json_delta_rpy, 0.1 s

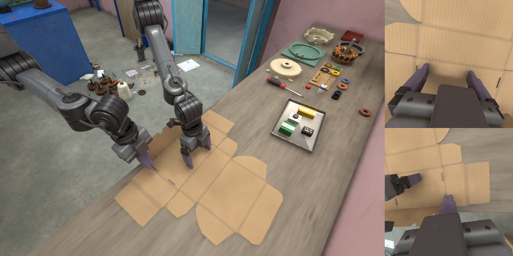R 531 -137 877, 29 11 -95, 12 -99 -8, 0. L 596 33 798, 25 1 -97, 4 -100 0, 94. Base. Camera 827 -270 1409, -42 48 -77, 74 68 2

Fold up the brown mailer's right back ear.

{"right": {"position": {"x": 22.0, "y": -9.5, "z": -7.1}, "rotation": {"roll": -1.0, "pitch": 0.7, "yaw": -0.5}, "grip": 0.05}}
